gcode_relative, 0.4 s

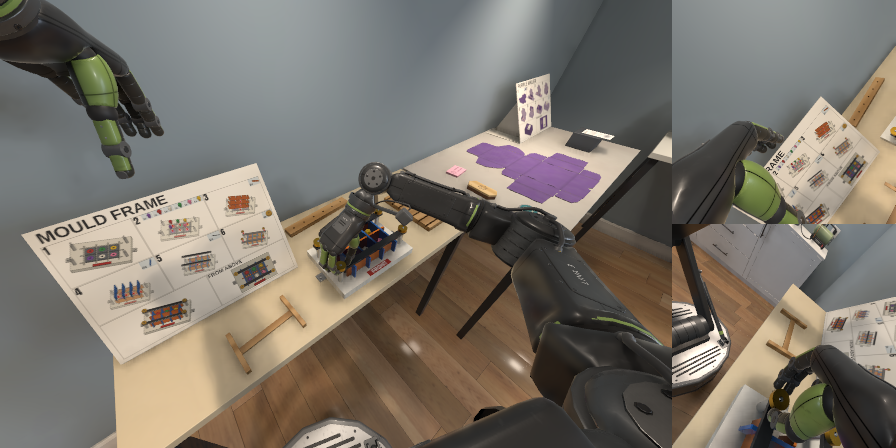R 438 -140 88, -1 -1 -100, -34 94 0, 23, tips 15 27 124, 24 64 125, 6 65 126, -10 41 66, -21 39 60. L 443 127 424, 0 0 -100, -100 0 0, 96, tips 15 12 123, 21 -106 124, 4 -106 125, -13 -107 122, -28 -104 102. Base. Camera 102 -24 550, 70 -22 -68, -29 -96 0

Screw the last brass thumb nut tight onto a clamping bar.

T1 G91 G1 X0.5 Y0.0 Z-0.1 A-0.1 B-0.2 C-0.2 S3.4
T1 M100 (thumb) 2.5 20.4 -7.2
T1 M100 (index) -1.0 -8.0 -3.4
T1 M100 (middle) -1.0 -12.2 -4.7
T1 M100 (ring) 0.1 0.4 -1.8
T1 M100 (little) -0.2 0.0 -2.1
